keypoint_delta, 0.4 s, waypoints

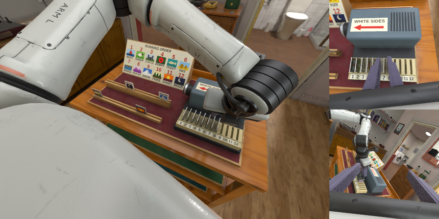R 372 110 19, -49 7 87, 78 -41 47, 128. L 179 343 283, 16 85 51, 96 -1 -28, 18. Base. Head 39 49. Camera 466, 0 75 66, 100 0 0

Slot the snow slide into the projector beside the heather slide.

R500500500500500500500500500 L466498551442503517441503482 B500500500 E500500
